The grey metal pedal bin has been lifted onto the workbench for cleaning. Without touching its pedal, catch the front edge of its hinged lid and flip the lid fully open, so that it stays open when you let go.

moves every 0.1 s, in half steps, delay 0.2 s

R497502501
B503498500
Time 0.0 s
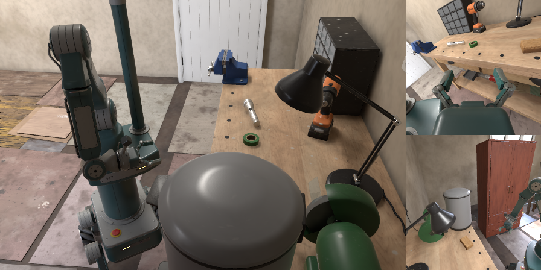C536 R456667455590507544541524412070

B512492500
B523483500
B534475500
B542470500
B547466500
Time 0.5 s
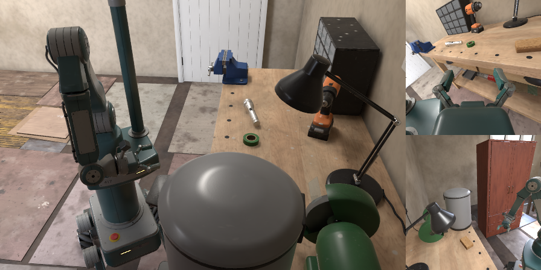C536 R455667447590507544541524412070

B549465500
B549466500
B546469500
B539473500
B530479500
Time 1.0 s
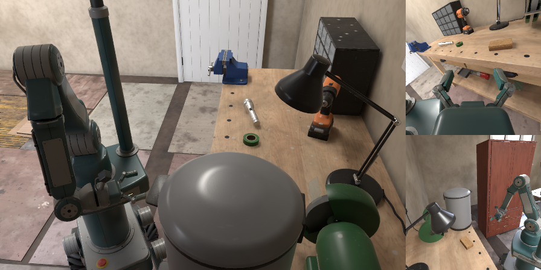C536 R448667415590507544541524412070

B520486500
B509494500
hold
hold
hold
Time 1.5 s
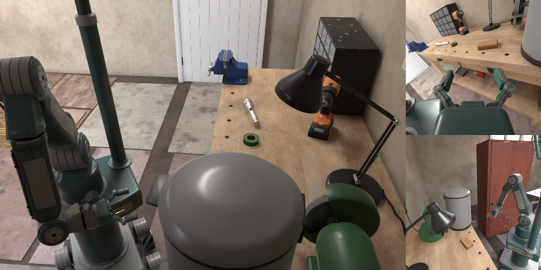C536 R446667401590507544541524412070

hold
hold
hold
R498494495497500503460 B500500500
R500484487491500507460
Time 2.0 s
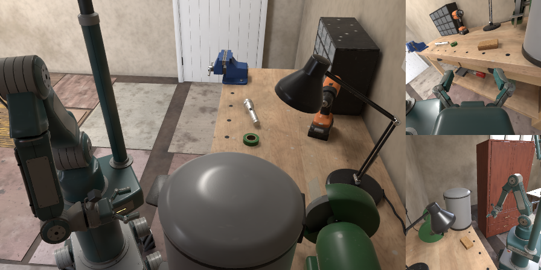C536 R447667401590507544541524412070

R502470477485500512460
R501460466483502518460
R500452458482508521460
R499446455480512523469
R497442454481516523500
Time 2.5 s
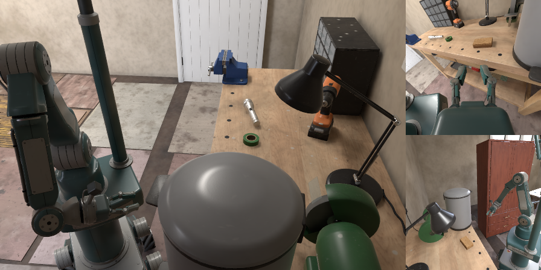C536 R448659395588522541538518409019

R497442454484518522500
R497442453486522521500
R499440449487524519500
R501436448488526517500
R504434444490528516500
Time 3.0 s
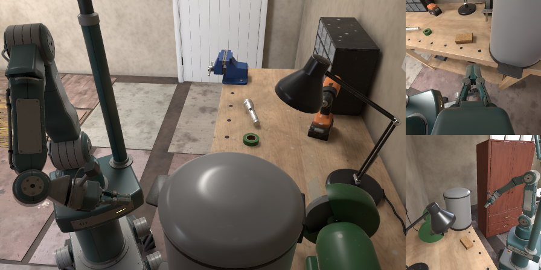C536 R448643382586546521518509402000

R514430441492530512500
R523430438493530508500
R529434440494526504500
R533444448495522502500
R528460461497516501500
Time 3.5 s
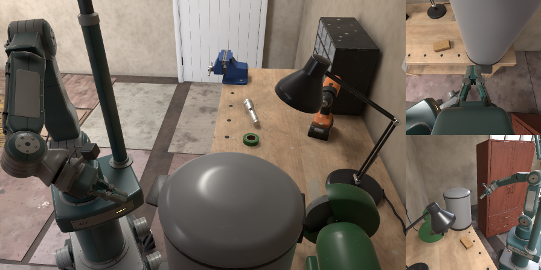C536 R453624366582557494491502400000

R519476475499510497500
R508490488
hold
hold
hold
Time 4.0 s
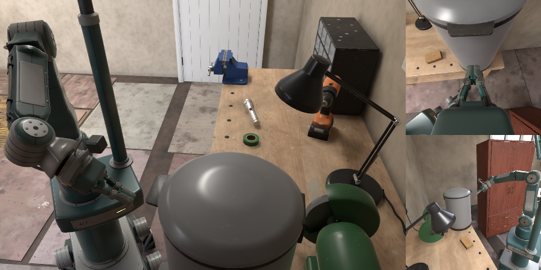C536 R459615358581557485481500402000

hold
hold
R495502502
hold
R495502502
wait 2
R511498498
R527494495500502500500
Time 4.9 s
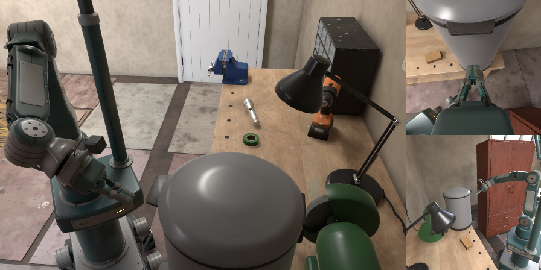C536 R458616359581557485481500402000

R534492495
R534490495
R529492495
R522490497
R515486499
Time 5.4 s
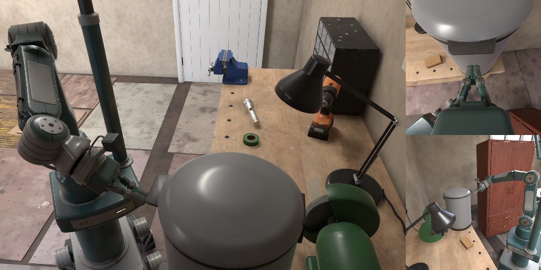C536 R467613357581557484480500402000

R507482498
R501478498
R498474499
R499472502
R502466501
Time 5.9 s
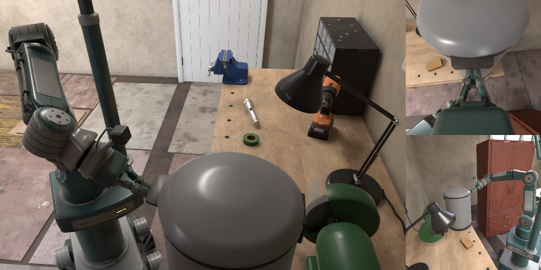C536 R470608356581557484480500402000

R509460499
R516452497499502497500
R523442495497502490500
R530432493496502486500
R534420493496504482500
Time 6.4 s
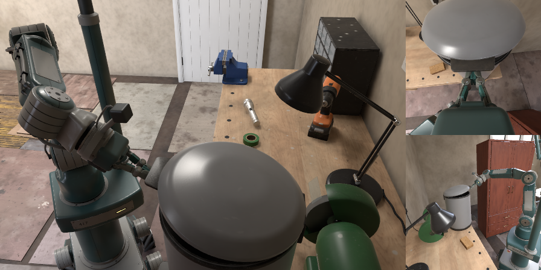C536 R473597356581555483479500402000

R539412492495504479500
R546414490494504475500
R555420489493506472500
R561426489491506471500
R568432487491506470500
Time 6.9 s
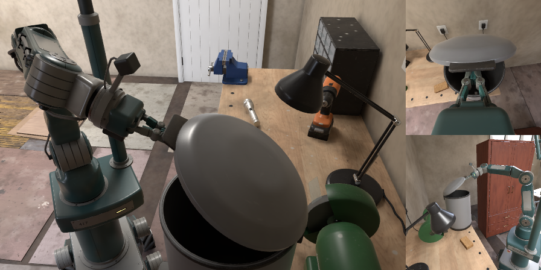C536 R485574353590538478476500403000

R574440483491506470500
R578448483491506471500
R584458483491506471500
R586466483491506471500
R582476484491504476500
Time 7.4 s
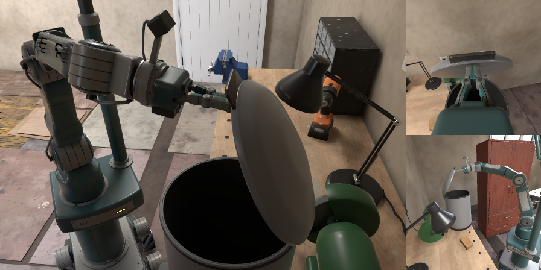C536 R506557349595512471471500404000

R575484486492504480500
R564492486495504483500
R553496489496502488500
R542500489495502490500
R534502493496502492500
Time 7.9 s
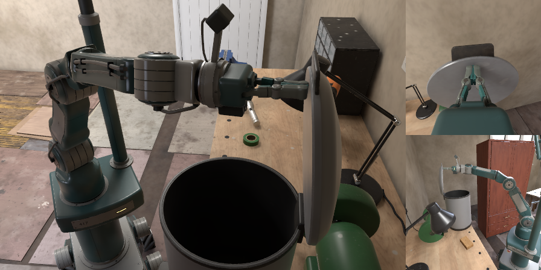C536 R527551345594492468468500405000

R527502497498502495500
R518504498
R506504500499500497500
R497502501
hold
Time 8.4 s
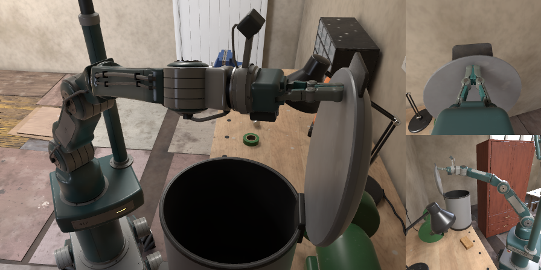C536 R536551343593487467466500406000

hold
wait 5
R479504505501500503540
R461504510504500508540
R437502516506500515540
R419506519507500522540
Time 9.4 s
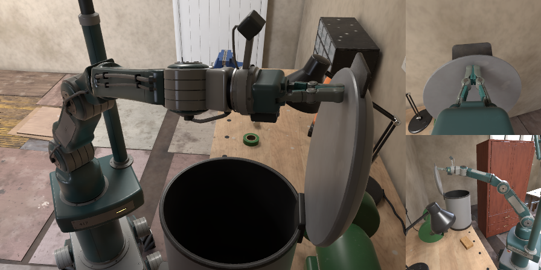C536 R535551343593487467466500406000

R404508522510500525540
R399512522512500527529
R397512523509500529500
R399514522509500529500
R399518522511498529500
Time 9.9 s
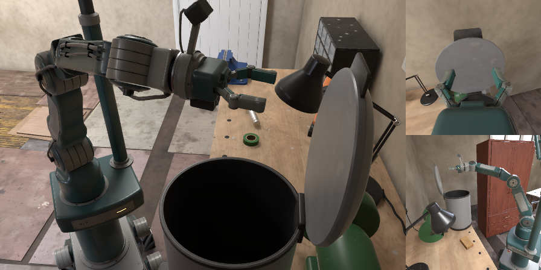C536 R514553348594508466466500406070

R399520522511498529500
R399520522512500527500
R402522521512500527500
R406522520510500527500
R416520517509500524500
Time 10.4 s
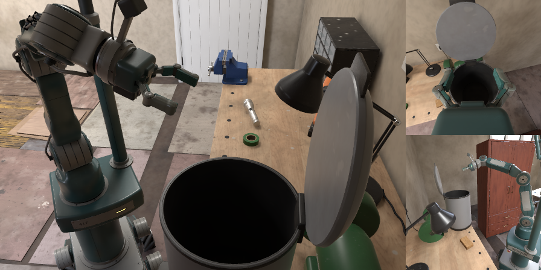C536 R487558353588535469466500406070

R436516514506500519500
R457512508504498512500
R477506505502498507500
R491504501
hold
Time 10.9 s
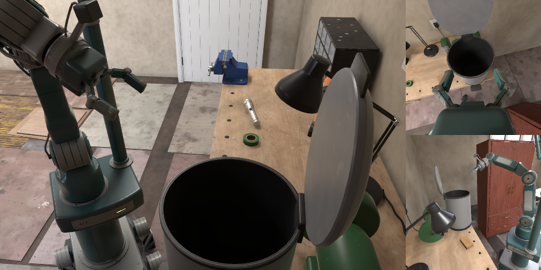C536 R468562357580553472466500406070

hold
hold
hold
R497500501
hold
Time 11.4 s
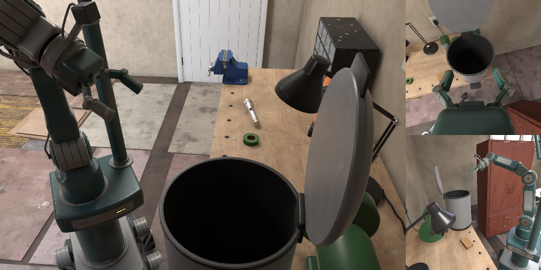C536 R467563357579555472467500406070

R497500501
R497500501
hold
hold
hold
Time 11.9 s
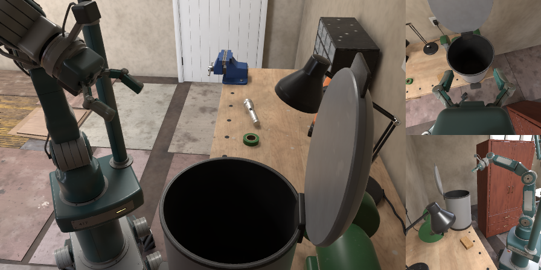C536 R467562357579555472467500406070

done
